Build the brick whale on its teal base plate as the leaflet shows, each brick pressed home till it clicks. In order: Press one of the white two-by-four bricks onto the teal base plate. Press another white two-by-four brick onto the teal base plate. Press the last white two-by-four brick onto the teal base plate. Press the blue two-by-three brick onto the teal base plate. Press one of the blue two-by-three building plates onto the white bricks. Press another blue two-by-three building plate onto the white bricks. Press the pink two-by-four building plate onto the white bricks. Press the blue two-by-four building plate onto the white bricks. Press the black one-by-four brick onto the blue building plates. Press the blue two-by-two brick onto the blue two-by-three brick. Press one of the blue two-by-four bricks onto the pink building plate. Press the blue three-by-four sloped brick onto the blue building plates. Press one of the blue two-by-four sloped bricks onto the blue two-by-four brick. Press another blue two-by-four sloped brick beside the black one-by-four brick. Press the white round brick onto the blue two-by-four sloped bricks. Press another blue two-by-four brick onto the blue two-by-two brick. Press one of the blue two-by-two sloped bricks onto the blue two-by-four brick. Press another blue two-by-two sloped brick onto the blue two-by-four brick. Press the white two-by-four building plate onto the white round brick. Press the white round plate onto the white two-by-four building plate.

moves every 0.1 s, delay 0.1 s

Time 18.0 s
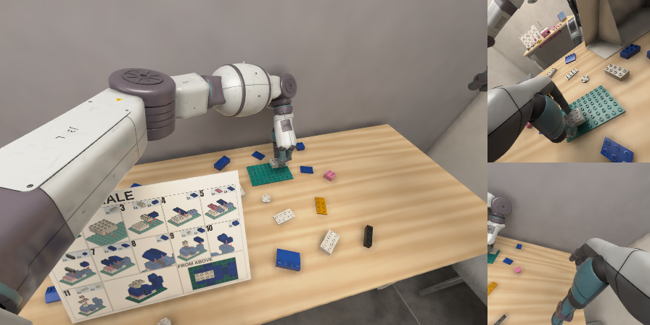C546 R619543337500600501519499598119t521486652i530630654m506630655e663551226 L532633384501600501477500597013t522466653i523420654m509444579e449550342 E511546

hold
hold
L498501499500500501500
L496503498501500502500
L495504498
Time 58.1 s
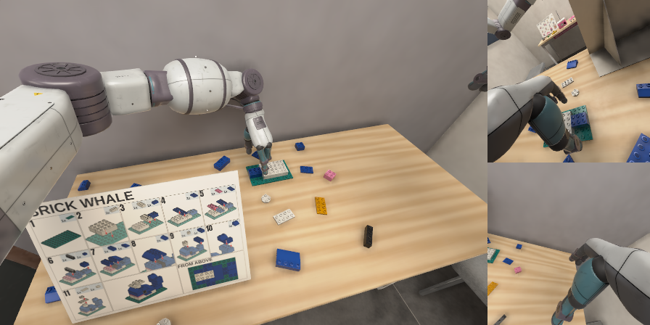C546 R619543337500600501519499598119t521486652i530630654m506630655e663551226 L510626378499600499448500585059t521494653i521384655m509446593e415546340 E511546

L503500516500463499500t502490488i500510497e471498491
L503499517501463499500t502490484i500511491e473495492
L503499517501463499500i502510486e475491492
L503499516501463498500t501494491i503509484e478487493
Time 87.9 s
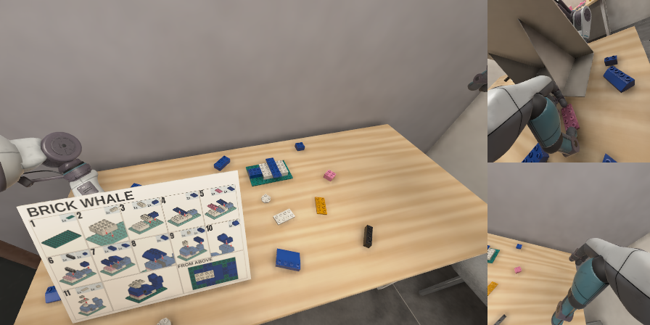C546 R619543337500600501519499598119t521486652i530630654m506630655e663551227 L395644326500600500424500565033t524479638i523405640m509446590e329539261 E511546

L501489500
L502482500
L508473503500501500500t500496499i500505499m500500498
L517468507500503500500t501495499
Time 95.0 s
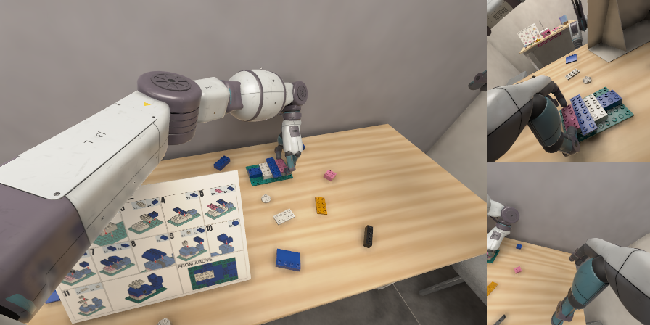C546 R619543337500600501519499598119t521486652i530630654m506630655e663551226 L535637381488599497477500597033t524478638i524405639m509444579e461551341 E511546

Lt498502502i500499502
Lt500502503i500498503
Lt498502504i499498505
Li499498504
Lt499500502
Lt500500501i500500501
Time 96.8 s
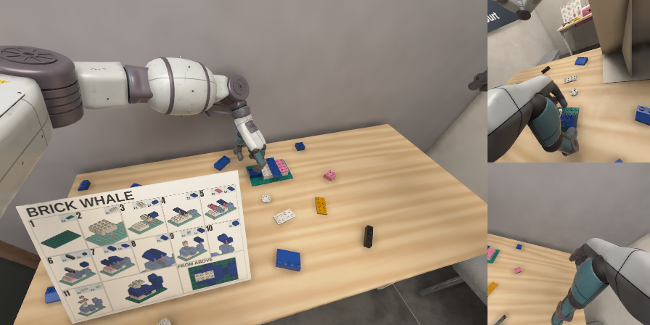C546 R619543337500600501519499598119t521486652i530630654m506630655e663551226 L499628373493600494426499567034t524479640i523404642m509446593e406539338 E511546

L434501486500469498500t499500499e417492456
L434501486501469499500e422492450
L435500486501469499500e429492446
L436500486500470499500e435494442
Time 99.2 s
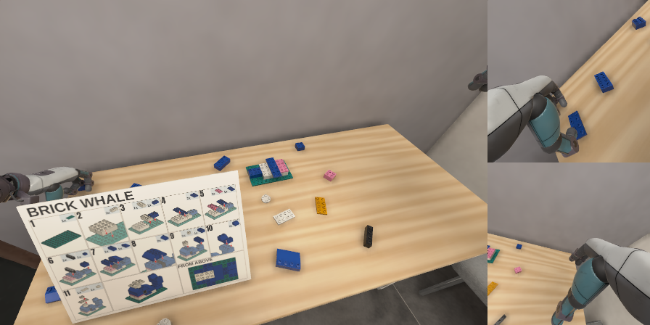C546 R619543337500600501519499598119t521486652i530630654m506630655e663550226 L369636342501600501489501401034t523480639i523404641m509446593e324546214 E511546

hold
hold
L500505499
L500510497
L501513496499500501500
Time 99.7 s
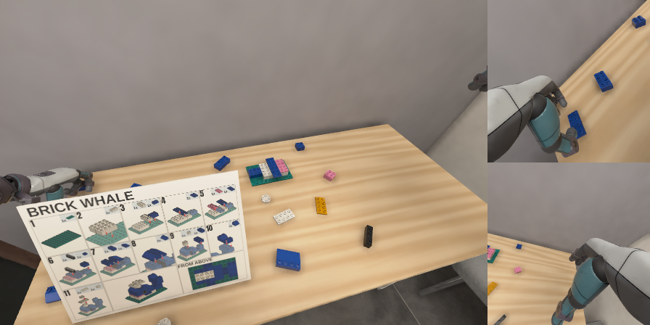C546 R619543337500600501519499598119t521486652i530630654m506630655e663550226 L369636342500600501489501401034t523480639i523404641m509446593e324546214 E511546

L501512497
L500512498
L500511499
L500509500e499495506
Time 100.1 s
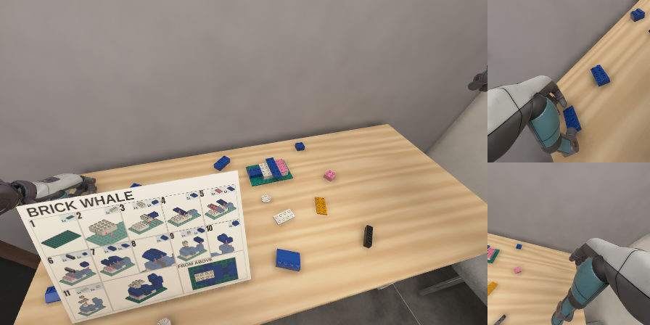C546 R619543337500600501519499598119t521486652i530630654m506630655e663550226 L369642340500600500489499401034t523480639i523404641m509446593e324545216 E511546

L500506501e499493507
hold
hold
Lt501500501
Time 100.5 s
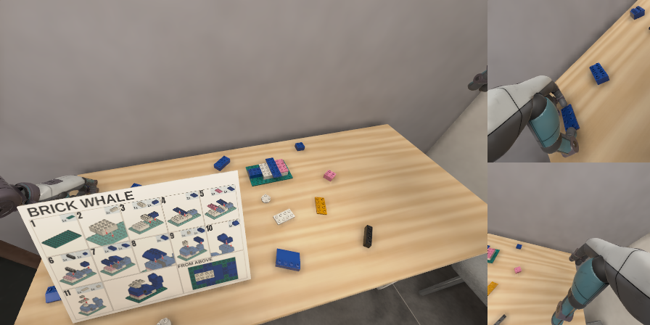C546 R619543337500600501519499598119t521486652i530630654m506630655e663550226 L369644341500600499489499401034t523480639i523404641m509446593e323544218 E511546

hold
Li501502497
Li501505494
Li501505495
Lt501499500i500500501
Lt501495499i500502502m500500498
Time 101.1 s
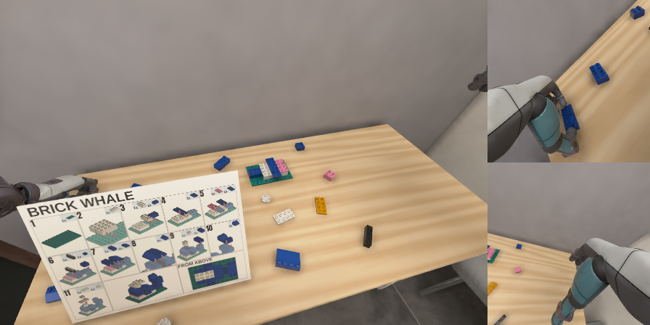C546 R619543337500600501519499598119t521486652i530630654m506630655e663550226 L369644341500600499489499401033t523480639i524407636m509446593e323544218 E511546

L500499500m500500497
L499496500t501495498i500502500m500500497
L500489500t500496498m500500497
L502482501500501500500t500496498i500504498
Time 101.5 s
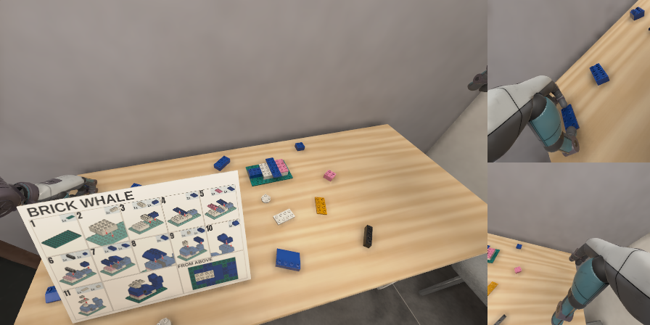C546 R619543337500600501519499598119t521486652i530630654m506630655e663550226 L369643340500600500489500401030t523478638i524408638m509446590e323544217 E511546

L508472505500505500500t500495499i501504498m500500498
L516467512500510500500i501505498m500500498e499495507
L529475520500518500500t501494499i501506498e499495526
L542487526500526500500t501493498m500500498e499494542
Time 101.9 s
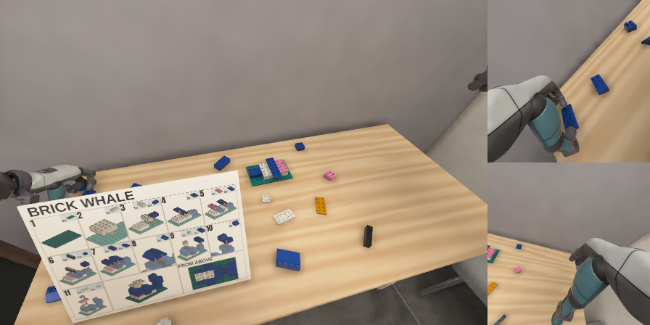C546 R619543337500600501519499598119t521486652i530630654m506630655e663550227 L372632343500600500482500402031t523478638i524408637m509446588e323542218 E511546

L552496528499530500500e501493555
L558499526499533500500t501491498i501507498e505493562
L562500522500534500500
L563500518500534500500t501490498i501509497m500499498
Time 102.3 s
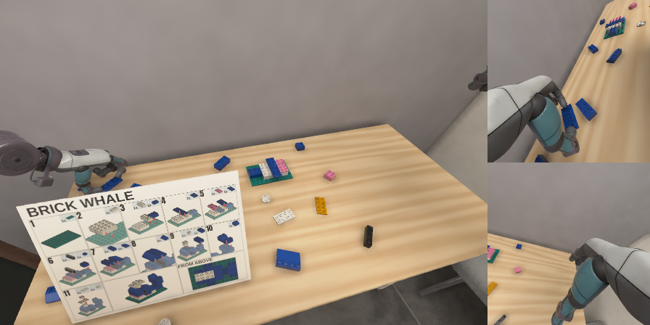C546 R619543337500600501519499598119t521486652i530630654m506630655e663550226 L393629353499600500442499418031t523478637i524408637m509446586e324539239 E511546

L564500515500534499500
L564500514500534499500t501489497i501510497
L565500513500534500500
L565500513500534500500t502487497i502511496m500500499e534494570
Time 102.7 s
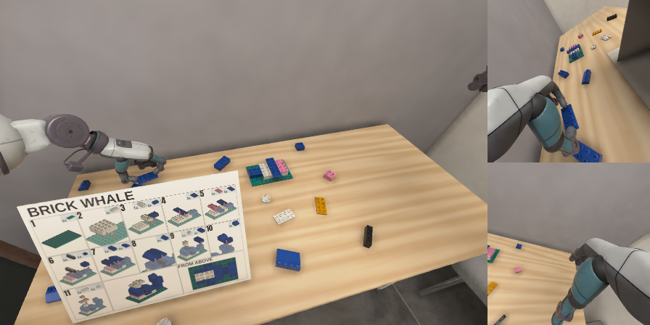C546 R619543337500600501519499598119t521486652i530630654m506630655e663550226 L417628360499600500412500452031t523478638i524408637m509445584e331536268 E511546

L565500512500534500500
L564500511500534500500
L565501510499533500500t502485497i502513496m500500498e550504563
L565500511500533500500e555504560
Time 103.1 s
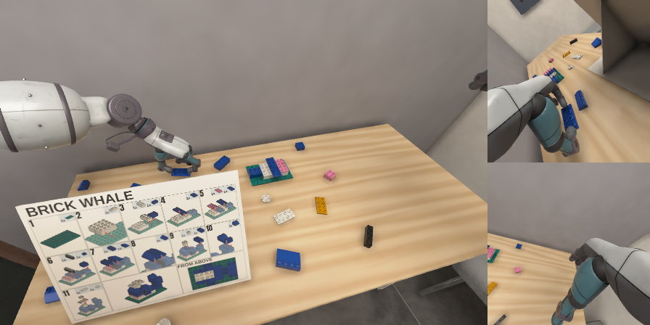C546 R619543337500600501519499598119t521486652i530630654m506630655e663550226 L445628365499600501400499501031t523478638i525408637m509445583e348535297 E511546

L565499511500534500500t502484496i502514495e561506557
L564501509500534500500e568508554
L565499510500533500500t502483495i502515495m500500499e574506550
L564500510500533501500e578507544
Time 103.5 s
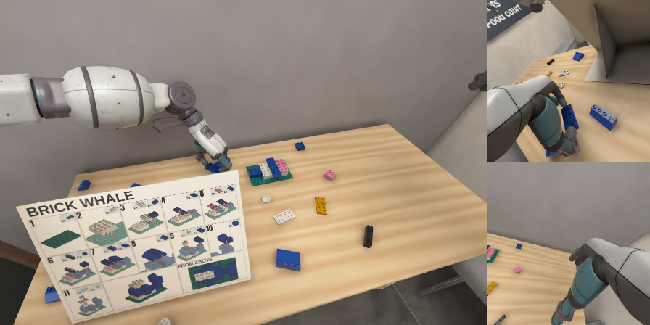C546 R619543337500600501519499598119t521486652i530630654m506630655e663550226 L473628369500600500413500550031t523478638i525408637m509445581e374538322 E511546

L559501509501531501500t502482495i502516495m500499498e576507536
L554500508501528500500e571505527
L546500507501524500500t502481494i503517494e562504519
L538500506501520501500e554504513
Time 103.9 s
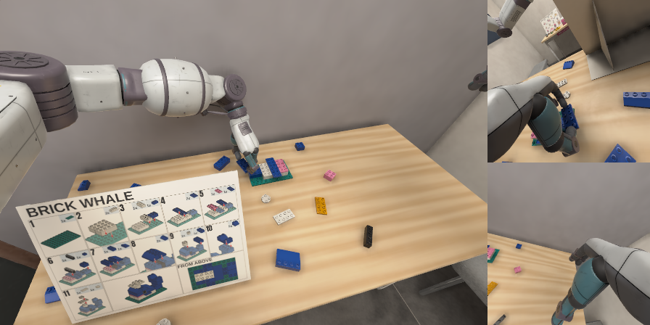C546 R619543337500600501519499598119t521486652i530630654m506630655e663550226 L502628374501600500451500587031t523478638i524408637m509444580e406541338 E511546

L529504504501515501500e544505509
L522508503501511500500e534505506
L513511502500507500500
L507510502500504500500
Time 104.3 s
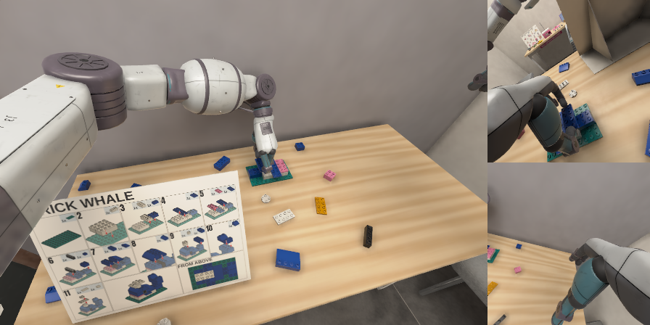C546 R619543337500600501519499598119t521486652i530630654m506630655e663550226 L515630376501600500473500596031t523478638i525408637m509444579e426543342 E511546

L503507501501502500500
hold
hold
hold
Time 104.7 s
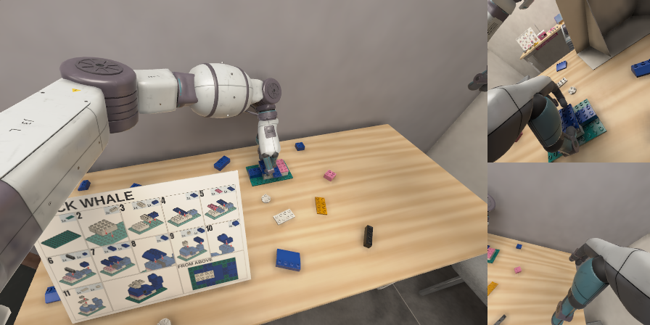C546 R619543337500600501519499598119t521486652i530630654m506630655e663550226 L518633376501600501478499597031t523478638i525408637m509444579e430545342 E511546

hold
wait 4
L501502501499499500500
L502503503499498500500
L502504503499498500500
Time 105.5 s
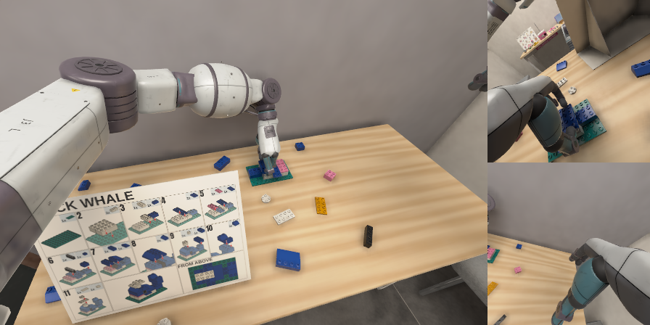C546 R619543337500600501519499598119t521486652i530630654m506630655e663550226 L518633376501600500477500597031t523478638i525408637m509444579e431545342 E511546

L502503502500498500500
L501503501
L500503501
L500504500
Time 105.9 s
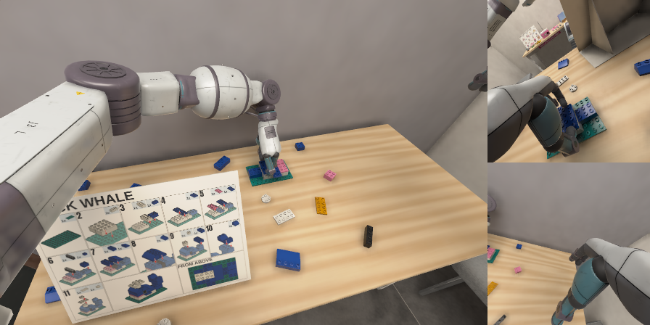C546 R619543337500600501519499598119t521486652i530630654m506630655e663550226 L518635377500600500474500597031t523478638i525408637m509444579e431547342 E511546

L500504500
L500504500
hold
hold
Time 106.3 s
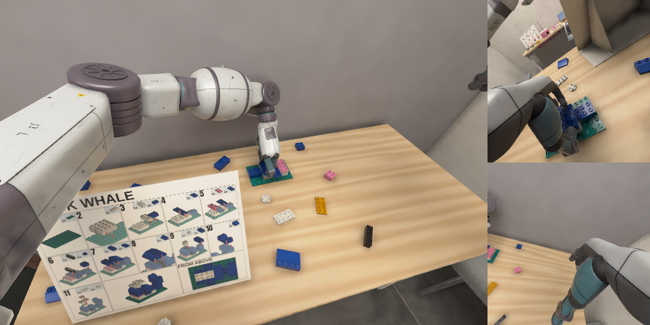C546 R619543337500600501519499598119t521486652i530630654m506630655e663550226 L519636377501600500474500597032t523478638i525408637m509444579e432548342 E511546

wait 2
L500500500t504481495m500500499
L500498500
L500498500
hold
L500500499500500501500
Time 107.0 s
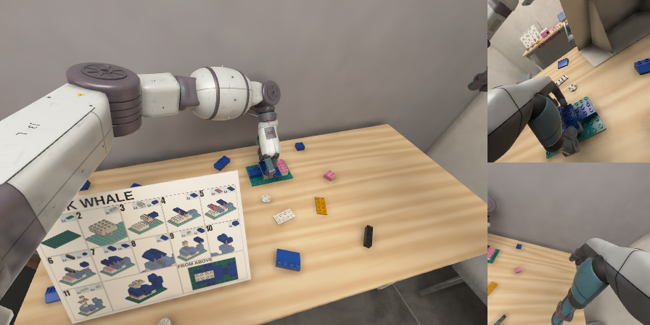C546 R619543337500600501519499598119t521486652i530630654m506630655e663550226 L519635377501600500474500597032t524478638i525408637m509444578e432547342 E511546

hold
L501502500
L501504500
L500504500
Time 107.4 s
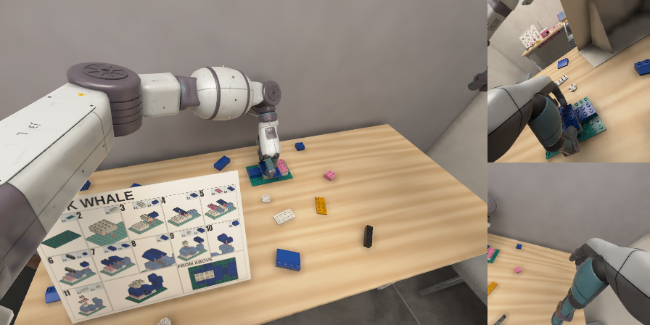C546 R619543337500600501519499598119t521486652i530630654m506630655e663550226 L519636377500600500474500597032t524478638i525408637m509444578e432547342 E511546

hold
hold
L500504500
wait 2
L500508500e502501500
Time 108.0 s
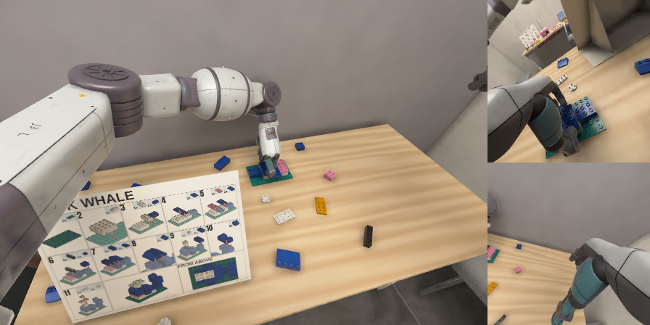C546 R619543337500600501519499598119t521486652i530630654m506630655e663550227 L519636377500600500474500597032t524478638i525408636m509444578e432548343 E511546

L500511500e503503500
L500513500e504505500
L499515500t501480494i502516495
L499516501
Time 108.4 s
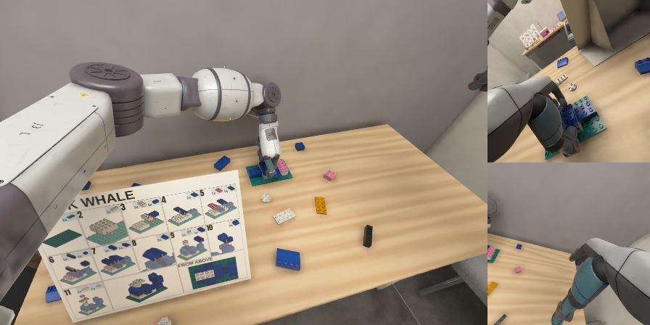C546 R619543337500600501519499598119t521486652i530630654m506630655e664551227 L519637378500600500474500597032t525479637i525409635m509444578e433548343 E511546

L500513501
L500509500
L500507500
L500506500
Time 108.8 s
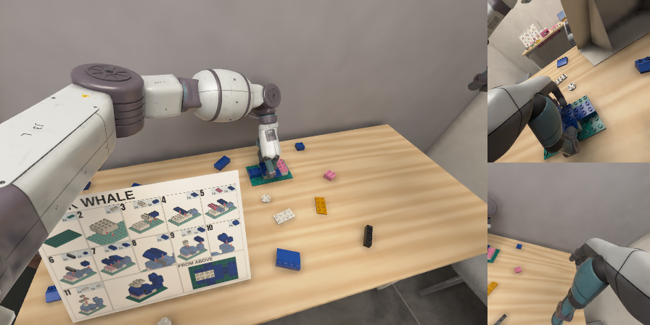C546 R619543337500600501519499598119t521486652i530630654m506630655e664551227 L519637378500600500474500597032t524479637i525408635m509444578e433548343 E511546

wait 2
L500503500
L500501500t501485497i502512498
L500501500t500495499i500504499
L500501500t500501500i500500499
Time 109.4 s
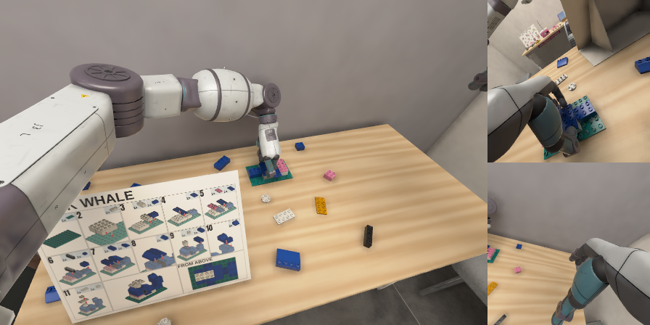C546 R619543337500600501519499598119t521486652i530630654m506630655e663550226 L519637377500600500474500597032t524479637i525408635m509444578e433548342 E511546

Lt499501501i500499500
Lt498501501i500499501
Lt499502503i499498503
Lt499504506i499498505
Lt498503507i498494509
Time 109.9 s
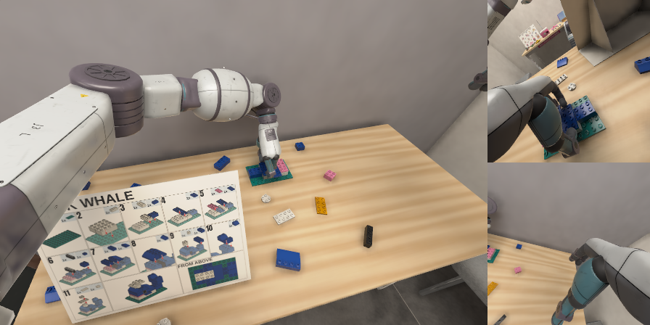C546 R619543337500600501519499598119t521486652i530630654m506630655e663550226 L519637377500600500474500597034t523481639i525408636m509444578e433548342 E511546

Lt498501503i498493509
Lt500500501i498491508
Li498490506
Li498488504
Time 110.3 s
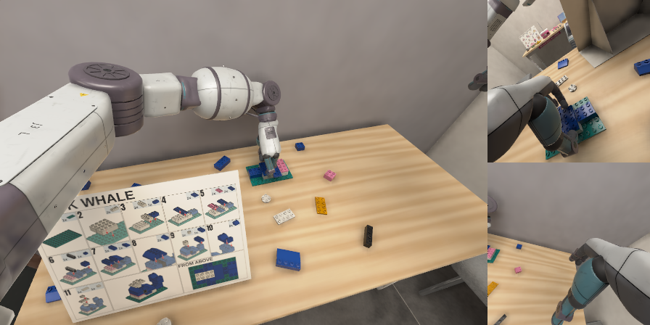C546 R619543337500600501519499598119t521486652i530630654m506630655e664550227 L519635378500600499474501597036t522483644i524409643m509444578e433547343 E511546

L501508499t501501500i498487504
L501501499i498486503
L501494501i497485503
L501492510i499496501m500501504e504493501
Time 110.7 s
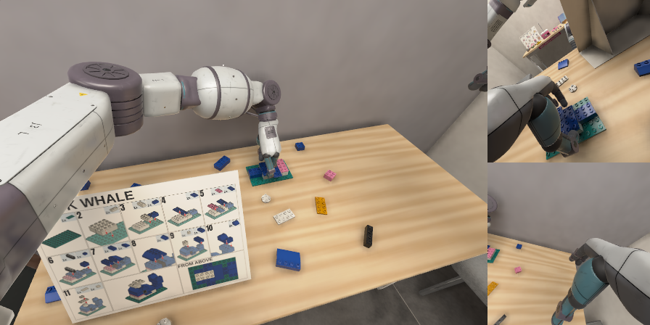C546 R619543337500600501519499598119t521486652i530630654m506630655e663550226 L518635377500600499474501597043t523484644i522398646m509444578e432547342 E511546

L500492520t499499499i500505499m500500507e512495501
L500498523m500500507e518501501
L500503521i501505498m500500508e517504500
L500505513m500501506
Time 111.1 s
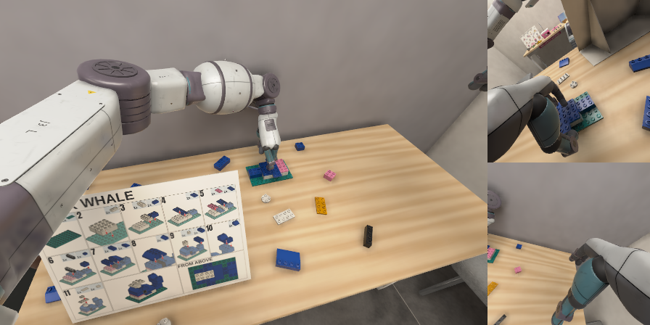C546 R619543337500600501519499598119t521486652i530630654m506630655e663550227 L519633385500600499474500597040t522483644i522400645m509444586e437546343 E511546

L500501501500500500500m500501506
hold
hold
hold
hold
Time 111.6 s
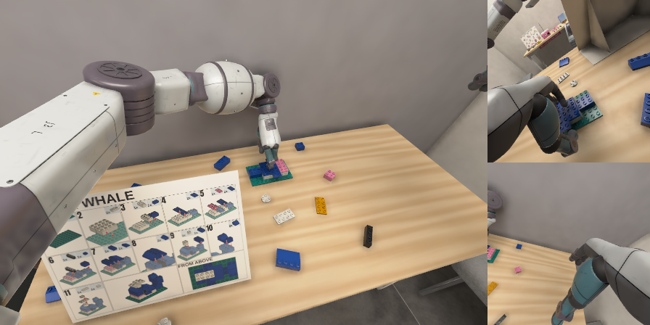C546 R619543337500600501519499598119t521486652i530630654m506630655e663550227 L519633386500600499475501597038t522483643i523402644m509446593e439547343 E511546

L500495501
L500488501
L500480501
L499476501
L499479500e496487501
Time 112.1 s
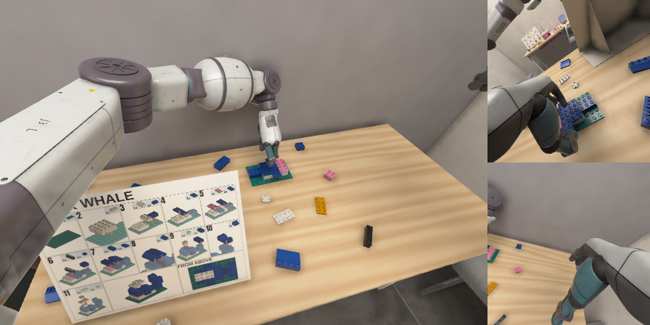C546 R619543337500600501519499598119t521486652i530630654m506630655e663550226 L519628385500600499475501597038t522483643i523402644m509446593e437545343 E511546

L500486500e499489501
L501493501
hold
L500500500
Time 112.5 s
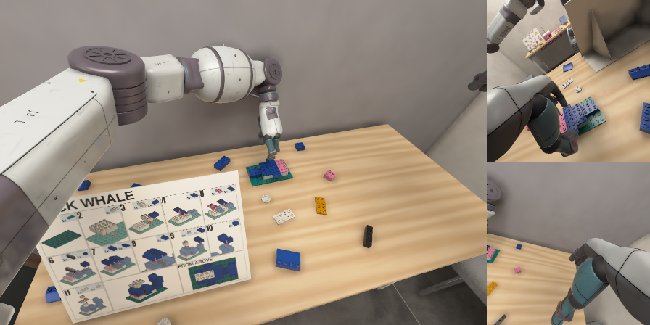C546 R619543337500600501519499598119t521486652i530630654m506630655e663550226 L519622386500600499474501597038t522483643i523402644m509446593e436541343 E511546

hold
Li500499501
Lt501503503i499495504
Lt504512508i499486509
Lt497521509i499481509
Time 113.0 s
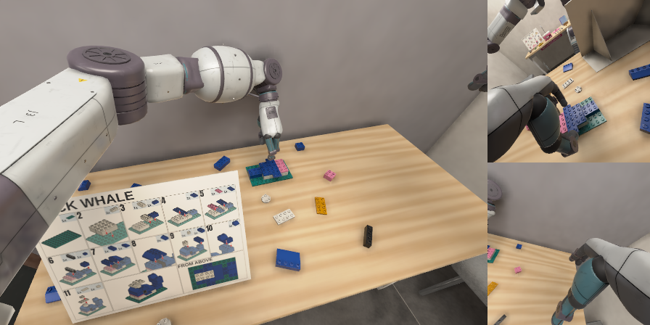C546 R619543337500600501519499598119t521486652i530630654m506630655e663550226 L519622386500600499474501597043t523485645i522398647m509446593e436541343 E511546

Lt498524505i500479504
Lt497518501i501488501
Lt503510499i501491498
Lt500504499
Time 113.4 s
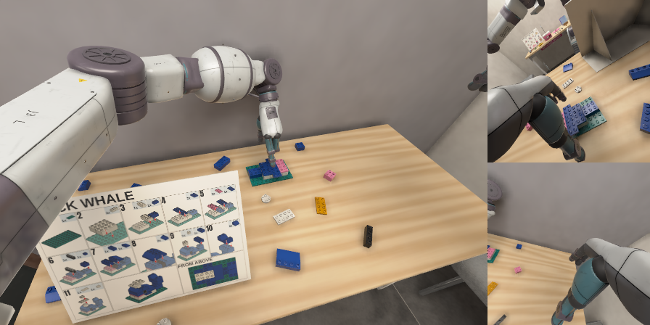C546 R619543337500600501519499598119t521486652i530630654m506630655e663550226 L519622386500600499474501597081t521512652i522374654m509446593e436541343 E511546

Li500497499
Lt499501500
L499496500500498500500t500492502i500510502
L496488499500495500500t500488502i500514502
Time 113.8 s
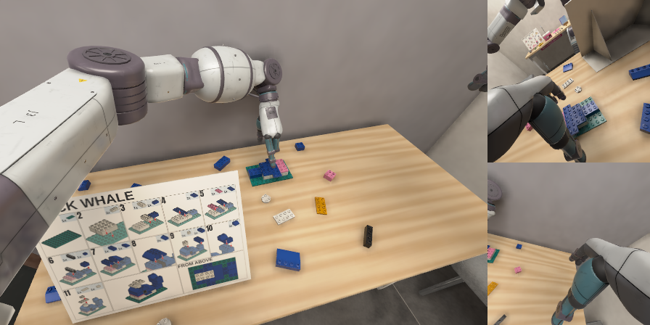C546 R619543337500600501519499598119t521486652i530630654m506630655e663550226 L519622385500600499474501597085t521514652i522371653m509446593e436541343 E511546

L492480498500488500500t500486501i500515501
L485475497500479500500t500489500i500512500e458485495
L479479496500472499500t500491500i500510500e445484491
L474489495500467499500t500491500i500505500e438489487
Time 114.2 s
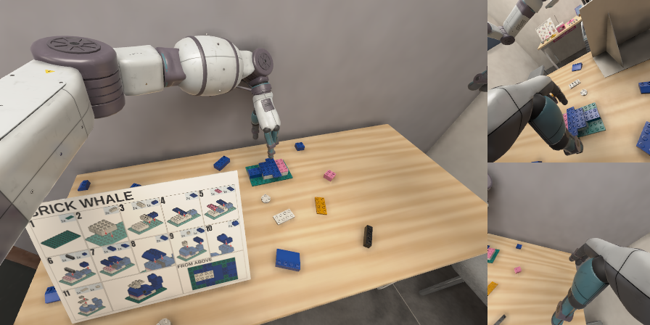C546 R619543337500600501519499598119t521486652i530630654m506630655e663550226 L514613384499600500453500588059t522497653i522390655m509446593e426536342 E511546

L473496496499464499500t500496500i500505500e437493483
L473499498499463499500t500497500e440491480
L473499500500463499500t500497500e442491477
L473499501500463499500e446489475
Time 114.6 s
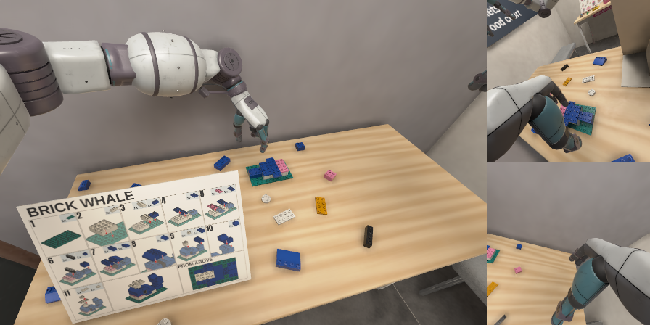C546 R619543337500600501519499598119t521486652i530630654m506630655e664550226 L503612383499600500415499552050t522491654i522396655m509446593e401532336 E511546

L472501501500463499500t500499500i500503500e451485474
L473499503500463499500t500496500i500506500m500500498e458481475
L474500503500464499500t500499500i500499500m500500501e466477477
Re500498500 L476500504501466499500i499497500m500500501e473473479
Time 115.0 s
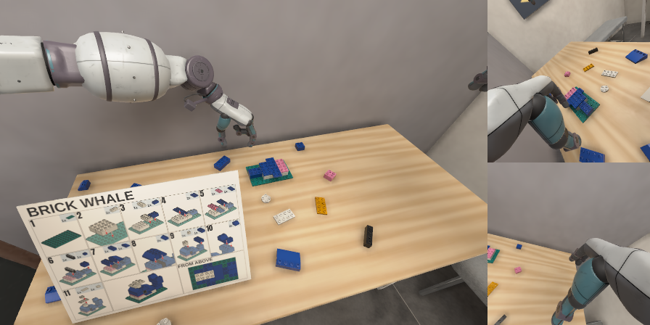C546 R619543337500600501519499598119t521486652i530630654m506630655e664550226 L493612384499600500400499506046t522489654i522399655m509446592e381525326 E511546

L478499504501468499500e483468483
L480501503500472499500
L483498504500475500500
L483500503500476500500e495480491
